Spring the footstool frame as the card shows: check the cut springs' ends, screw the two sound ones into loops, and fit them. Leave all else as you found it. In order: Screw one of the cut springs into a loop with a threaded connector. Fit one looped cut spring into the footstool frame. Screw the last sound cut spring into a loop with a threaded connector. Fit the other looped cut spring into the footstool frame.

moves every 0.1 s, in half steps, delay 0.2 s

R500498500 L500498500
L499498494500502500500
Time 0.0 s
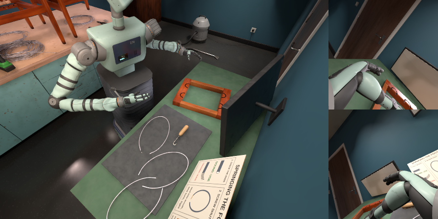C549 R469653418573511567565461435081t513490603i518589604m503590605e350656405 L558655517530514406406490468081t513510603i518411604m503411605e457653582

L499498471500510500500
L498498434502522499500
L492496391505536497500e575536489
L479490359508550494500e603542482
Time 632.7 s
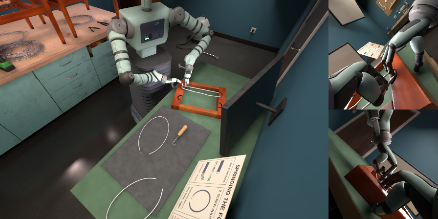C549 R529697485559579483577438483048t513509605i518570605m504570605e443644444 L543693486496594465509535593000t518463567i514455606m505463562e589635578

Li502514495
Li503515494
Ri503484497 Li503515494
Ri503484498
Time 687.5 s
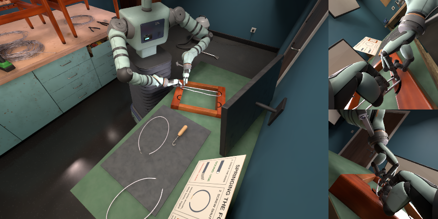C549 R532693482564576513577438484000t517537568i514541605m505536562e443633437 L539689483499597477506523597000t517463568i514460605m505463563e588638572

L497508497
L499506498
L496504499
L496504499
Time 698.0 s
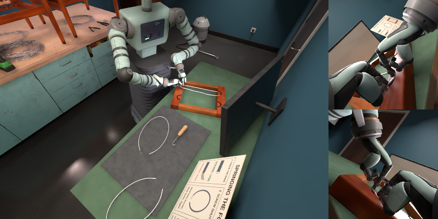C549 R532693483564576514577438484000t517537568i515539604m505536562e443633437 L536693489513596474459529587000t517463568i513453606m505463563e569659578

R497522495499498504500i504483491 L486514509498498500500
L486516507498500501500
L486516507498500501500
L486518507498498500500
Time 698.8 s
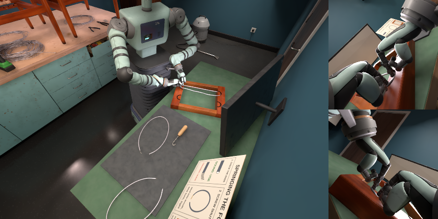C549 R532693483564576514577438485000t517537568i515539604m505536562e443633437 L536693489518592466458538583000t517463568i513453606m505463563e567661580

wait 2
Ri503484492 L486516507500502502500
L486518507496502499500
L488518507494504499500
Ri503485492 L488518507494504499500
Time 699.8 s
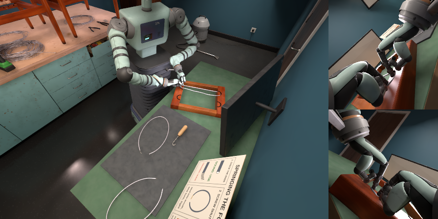C549 R532693483564576514577438485000t517537568i514540605m505536562e443633436 L536694489522587455462550578000t517463568i513453606m505463563e567660583

L490516508496504499500
L490516508495504497500
L490516508494504499500
L490516508494502499500
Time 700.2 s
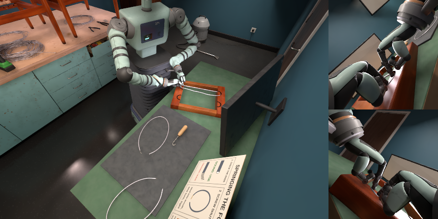C549 R532693483564576514577438485000t517537568i514541605m505536562e443633437 L536694490524583450466556575000t517463568i513453606m505463563e568660583

hold
L490514508
hold
hold
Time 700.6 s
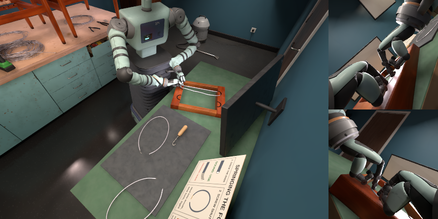C549 R532693483564576514577438485000t517537568i514541605m505536562e443633437 L536694490526579445467561572000t517463568i513453607m505463563e567660584

Ri504483492 L492514508505506503500
L491514510507508504500
L493512513507508504500
Ri504482492 L493512513507508504500
L493512511508510502500i508537479
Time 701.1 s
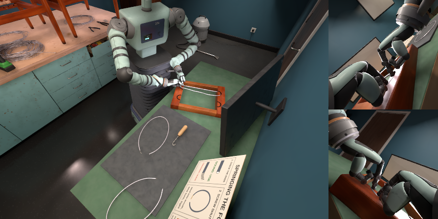C549 R531693483564576514577438485000t517537568i514540605m505536562e443633437 L536694490523580445470560574000t517463568i513452607m505463563e569659584

Ri503484492 L493512513508510502500
R495520495i503484492 L492512515507508504500
L494512515507508504500i508537479
L494510515507508504500
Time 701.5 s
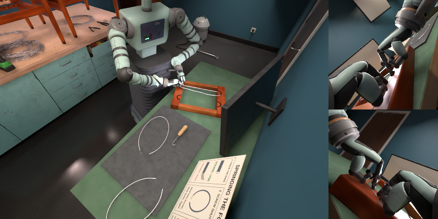C549 R532693483564576514577438485000t517537568i515539604m505536562e443633437 L536694490519582446474558577000t517463568i513451607m505463563e572656584

R498520493i503483492 L496510516508508502500i508538479
L496510516508508502500
L496510516507508504500
Ri503484493
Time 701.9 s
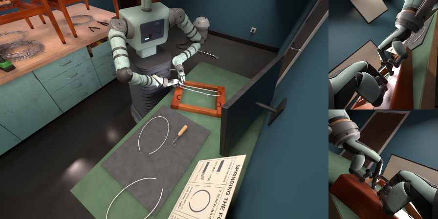C549 R531693483564576515577438484000t517537568i515540605m505536562e443633437 L536694491516583447478556580000t517463568i513449607m505463563e575653584

hold
L494510515
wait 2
L494510515506502501500e504496499
L494510517508502502500
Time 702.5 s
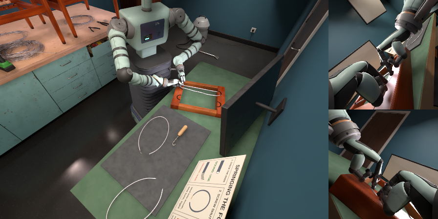C549 R532693483564576515577438484000t517537568i514540604m505536562e443633437 L536694491514584447480555581000t517463568i513448607m505463563e577652584

Ri503485493 L496510517510500502500
L496510517510500502500
R496522493 L494510517510500502500
hold
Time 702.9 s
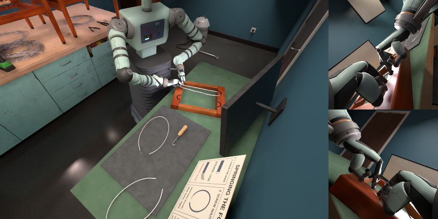C549 R532693483564576515577438484000t517537568i514540604m505536562e443633437 L536695492513585449480553582000t517463568i513446608m505463563e578651584

L496510516507500504500
L496510517509500504500
L496512517510500502500
L496512516510500502500
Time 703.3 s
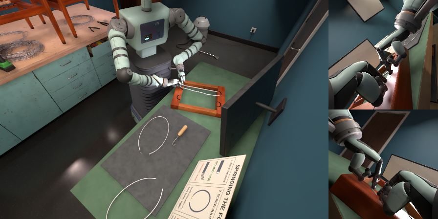C549 R531693483564576515577438484000t517537568i514541605m505536562e443633437 L536695492513586451479550584000t517463568i512444608m505463563e578651583

L496510516
Ri504484492
hold
hold
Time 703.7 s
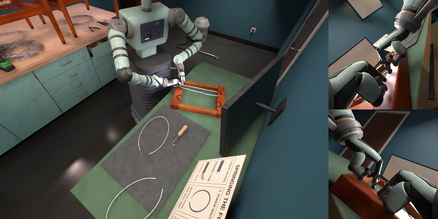C549 R531693483564575515577438484000t517537568i514542605m505536562e443633437 L536695493512588454479548585000t517463568i512442608m505463563e578650583

R499522494i504483491 Li509546478
L497510512
Ri505481490 L498508508
Ri505480489 L501506504504498501500i510546478
L501506502
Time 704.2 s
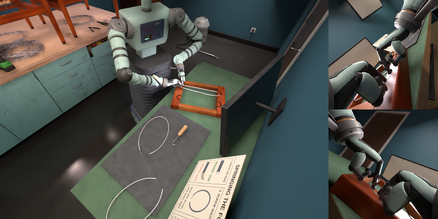C549 R531693483564575514577438484000t517537568i514543605m505536562e443633437 L536695492512588454479547585000t517463568i512442608m505463563e578650583

R497522495i505479489 L500506500506498501500
L500504500506496501500
L500506500
Ri505478489 L500504500503498503500i509537479
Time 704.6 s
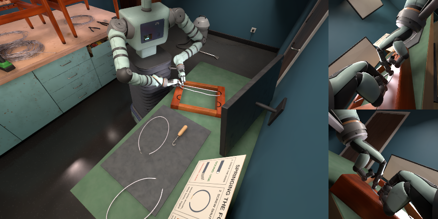C549 R531693483564575514577438485000t517537568i514543605m505536562e443633437 L536694490513588455478547585000t517463568i513450607m505463563e578651582

R499522498 L500504500503498503500
L498502500504496501500i508532481
Ri505479490 L498500501506496501500i508531480
L497498503506496501500e498502491
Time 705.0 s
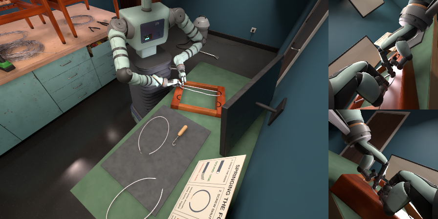C549 R531693483564575514577438485000t517537568i514542605m505536562e443633437 L537693488513588455475547585000t517463568i514458605m505463563e578651580

Ri505478489 L499496498504496501500i506520484
R497520497 L498494500504496501500i505518486
L496492501i504513490
L493490502502498500500i503511492
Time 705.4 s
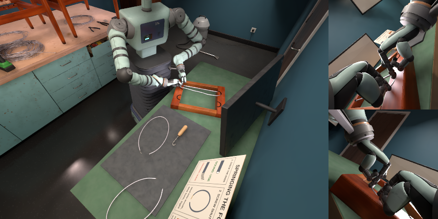C549 R531693483564576514577438485000t517537568i514541605m505536562e443633437 L537693488514590458472544585000t517464568i517473599m505463563e577652579

Ri505479489 L496494499504498501500i498493504
L497498497504498501500i497487507
L494498499502498500500i498488506
Ri506478488 L494498501502498500500i499494503
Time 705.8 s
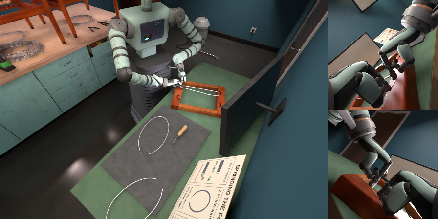C549 R531693483564576514577438485000t517537568i514541605m505536562e443633437 L536691489514591460471542586000t517464568i517471600m505463563e576653578

L496502501502498500500i499497501
L498506500i499498501
Ri506477488 L498506500
L498508500
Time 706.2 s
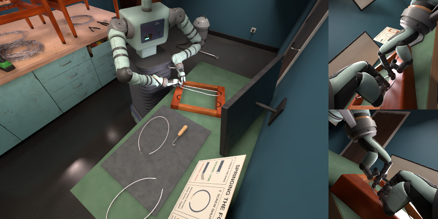C549 R531693483564576514577438485000t517537568i514542605m505536562e443633437 L535692489514591462469541586000t517463568i515461604m505463563e575654578

Ri506477487 L498508500
L498510500
Ri506476487 L498514500i500499500
L500518500
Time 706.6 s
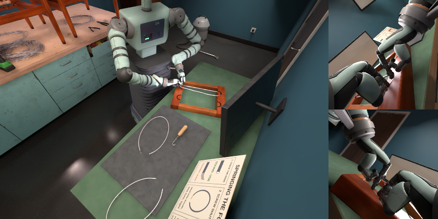C549 R531693483564576514577438485000t517537568i514542605m505536562e443633437 L535693489514591461469541586000t517463568i514460605m505463563e574655578

L500518498i500499500
hold
Ri507475486
hold
Ri507474485
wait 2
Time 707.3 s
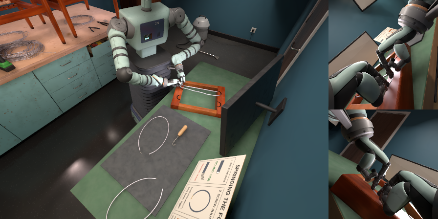C549 R531693483564576514577438485000t517537568i514542605m505536562e443633437 L535693489515591460469542585000t517463568i514458605m505463563e574655579

Ri507474485 L501512496
L501508496506500501500
Ri507473484 L501502496506500501500
L501498496506500501500i500501500
L501492496
L499490498504500501500e506494491
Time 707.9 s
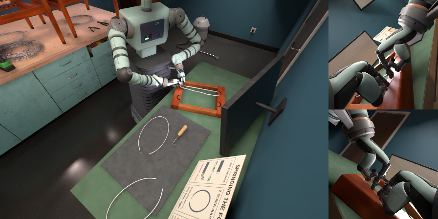C549 R531693483564576514577438485000t517537568i514542605m505536562e443633437 L535693489514592462469540586000t517463568i514459605m505463563e574655579

Ri507473484 L498490500510500502500
Ri507473483 L500494500513500505500
L498496500515500506500
L498498500514500503500
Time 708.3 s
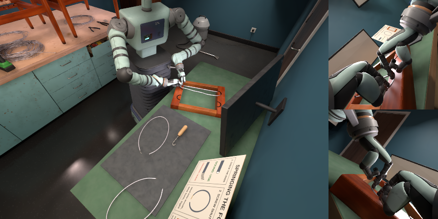C549 R531693483564576514577438485000t517537568i514541605m505536562e443633437 L535692489512593467468536588000t517463568i514460605m505463563e575654577

L498502500508500502500
L498506500504500501500
L498508500
L498508500
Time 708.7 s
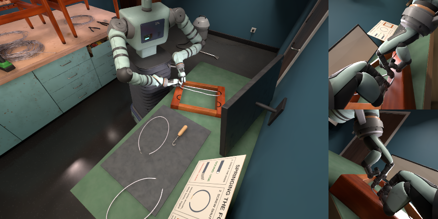C549 R532693483564576514577438485000t517537568i514540605m505536562e443633437 L535692490509596475467527591000t517463568i514460605m505463563e575654575

L498508500
L498510500
L498514500
L498518500i500501500
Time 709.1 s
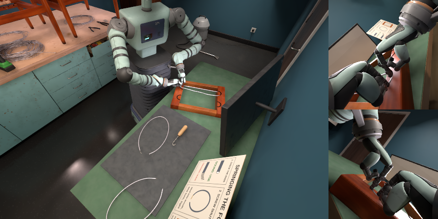C549 R532693483564576514577438485000t517537568i514540605m505536562e443633437 L535693490509596475467527591000t517463568i514459605m505463563e575654575

hold
hold
hold
hold
Li500502499
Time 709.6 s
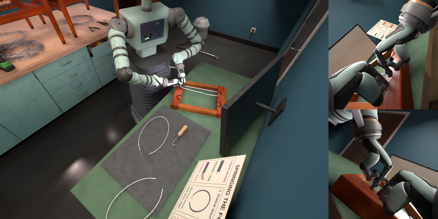C549 R531693483564576514577438485000t517537568i514541605m505536562e443633437 L535693490510596475467527591000t517463568i514459605m505463563e575654576

Ri508473483
Li501503499
hold
Ri508472482
L498516500
Li500504499
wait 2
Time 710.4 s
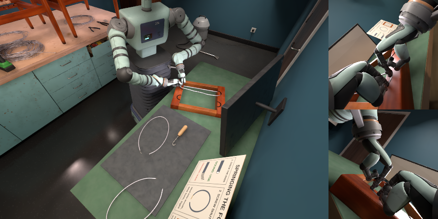C549 R531693483564576514577438485000t517537568i514541605m505536562e443633437 L535693489510596475467527591000t517463568i514459605m505463563e575654576

L498510500500500500500
L498506501
L498500501500500500500
L498496500498500500500
L498492500
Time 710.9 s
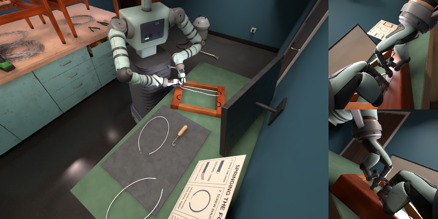C549 R531693483564576514577438485000t517537568i514541605m505536562e443633437 L535693489510596474467528590000t517463568i514459605m505463563e575654576

L496490499497500497500
L497492497489502495500e503496503
L495496497481506493500i500499500e506494510
Ri508472482 L493498496477506492500
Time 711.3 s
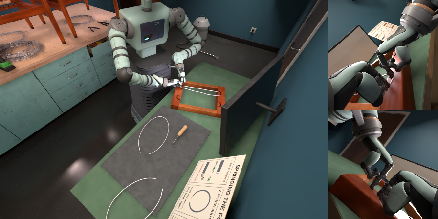C549 R531693483564576514577438485000t517537568i514541605m505536562e443633437 L535692489511595471468531590000t517463568i515462604m505463563e575654576

L492500498477506492500
L492500498477506492500
L493500496479506495500i499498501
L495504497486504497500
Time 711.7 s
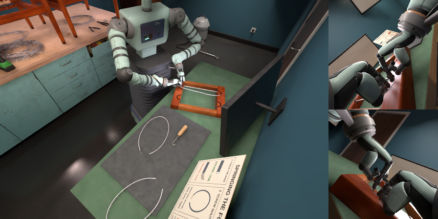C549 R531693483564576514577438485000t517537568i514541605m505536562e443633437 L534691488514589457473545585000t517463568i515462604m505463563e575654579

L498508500
L498508501498500500500
L500508502e500498498
L500510500i500499500
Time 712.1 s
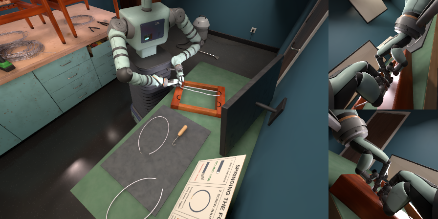C549 R532693483564576514577438485000t517537568i514540605m505536562e443633437 L533692488515584447477555581000t517463568i515461604m505463563e574655581

L498512500500500500500
L500514500500500500500
L500518498500500500500
Ri508471481
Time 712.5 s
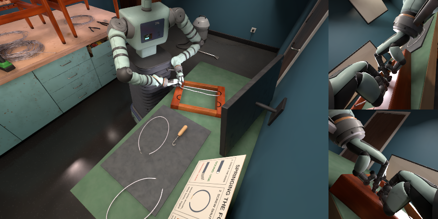C549 R531693483564576514577438485000t517537568i514541605m505536562e443633437 L533694488516583446477556580000t517463568i514459605m505463563e574655581

hold
hold
R497520497 Li500503499
R497516497
R496514499
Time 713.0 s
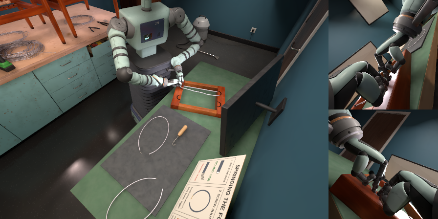C549 R531693483564576514577438485000t517537568i514541605m505536562e443633437 L533694489516582445477557579000t517463568i514458605m505463563e574655581

R496512499 Li501504499
R496508499
R496506499i507473482 L501518496
R496504499i507474483
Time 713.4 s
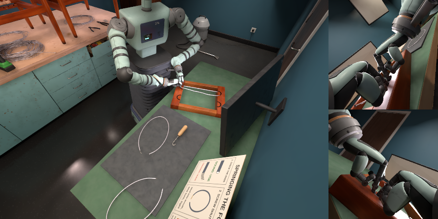C549 R532693483564576514577438485000t517537568i515538604m505536562e443633437 L533694489516582445477557579000t517463568i514458605m505463563e574655581

R494502501
R494502501i507476483 Li501506498
R492500500i507476483
R492498500 Li501507497
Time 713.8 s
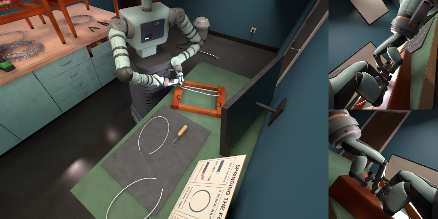C549 R533693483563576514578439485000t517537567i515536603m505536562e444633437 L533694489516582445477558579000t517463568i514457605m505463563e573655582

R492496500i506478485
R492494500
R492492498i505482487 Li501509497
Ri505483488
Ri500501501
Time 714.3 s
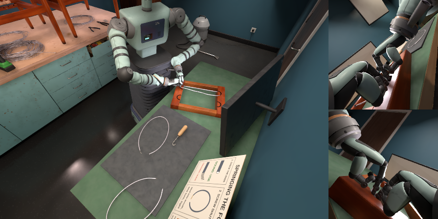C549 R532692483563577514578439484000t517536568i517528599m505536562e443632436 L533694489516582444477558579000t517463568i514456605m505463563e573655582

Ri498511506 Li502510496
Ri498512507
Ri498509504 Li502510496
Ri499506503
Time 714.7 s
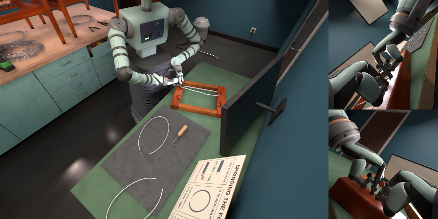C549 R532692483562577514578439485000t517536568i516530600m505536562e443632436 L533694489516582445478558579000t517463568i514457605m505463563e573655582

hold
Ri500502501
R500500498
R503502497 Li502511496
Li502512495
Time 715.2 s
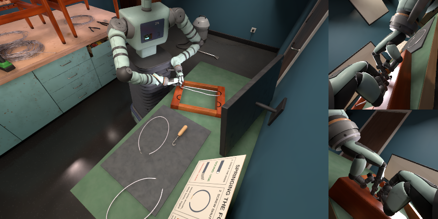C549 R532692483562577514578439485000t517537568i515540605m505536562e443632436 L533694489516582444477558578000t517463568i514457605m505463563e574655582

hold
R499498498 Li501514494
hold
Re492508500
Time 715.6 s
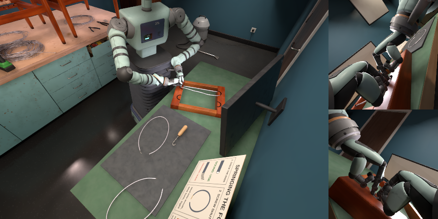C549 R532692483562577514578439485000t517537568i515540605m505536562e444632436 L533693489516582444477558578000t517463568i515457605m505463563e574655582

Re474524506 Li500514494
Re460536511 Li500514494
R499498498500498500500e462534513
R501498496497490503500e485504501
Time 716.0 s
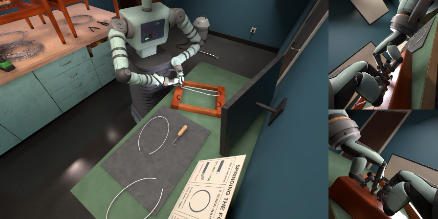C549 R532692483562577514578440485000t517537568i515540605m505536562e441634437 L533694489516582444477558578000t517463568i516458605m505463563e574655582

R507496498494480507500
R511496498491474510500
R509496498491474510500
R509496496491474510500
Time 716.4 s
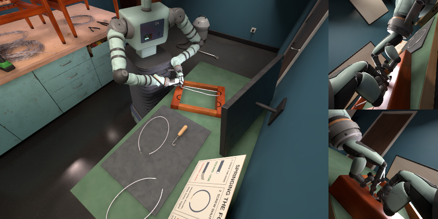C549 R533692482558580518581442495000t517537568i515540605m505536562e438635437 L533694488516582445478558579000t517463568i514459605m505463563e574655581

R509494496491474510500
R508494500492474506500
R506496499493472504500
R504498501493472504500
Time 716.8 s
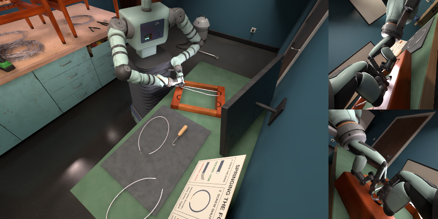C549 R535691482548585522584448516000t517537568i515540605m505536562e443627434 L533694488516582445478558579000t517463568i514459605m505463563e574655581

R504498501493472504500
R507498498493474504500 Li503513494
R503500495491474504500
R503500497493474504500 Li503514494
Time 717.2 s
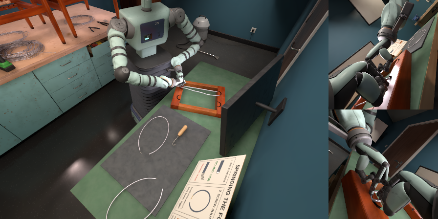C549 R536691482540588527580453537000t517537568i515540605m505536562e441631435 L533694488516582445478558579000t517463568i514459605m505463563e574655581

R504498499493474504500 Li504515493
R504498501493474502500
R504498499496474501500 Li504516492
R504500499496476501500 Li504516492
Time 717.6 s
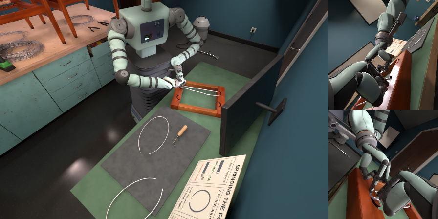C549 R536691482531591528571458557000t517537568i515540605m505536562e441638439 L533693488516582444478558578000t517463568i514458605m505463563e574655581

R502500499496476501500
R502500500495476503500 Li504515493
R502500499493478502500
R503498497493488504500
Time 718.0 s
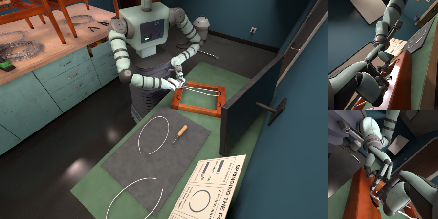C549 R537692482525592531560460569000t517537568i515540605m505536562e445638440 L533693488516582444478558578000t517463568i514458605m505463563e574655581

R499498494490496506500
R498500493490500506500 Li504516493
R498498493492500506500
Li504517492
